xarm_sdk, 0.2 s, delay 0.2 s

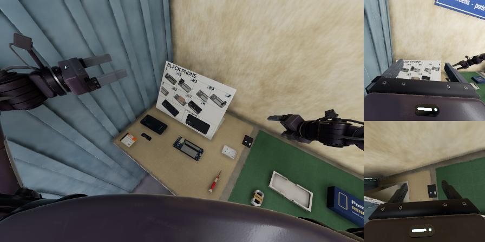R 488 -398 1026, 63 11 -77, -46 -75 -48, 90. L 460 235 1303, 69 -72 -7, -71 -70 7, 110. Base. Head 5 54. Camera 127 6 1513, 58 5 -81, 9 -100 0
right.set_servo_cartesian([488.2, -398.3, 1025.8, -148.2, -25.1, -46.0])
right.set_gripper_position(695)
left.set_servo_cartesian([460.4, 234.7, 1303.5, 136.3, -84.3, -2.1])
left.set_gripper_position(850)
base.move(0.0, 0.0, 0.0)
head.move(5.1, 54.0)

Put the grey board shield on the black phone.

right.set_servo_cartesian([488.1, -385.7, 1008.6, -152.6, -16.6, -56.0])
left.set_servo_cartesian([459.5, 234.7, 1303.7, 135.9, -84.3, -1.7])
base.move(-0.2, 0.1, 0.0)
head.move(5.2, 54.0)
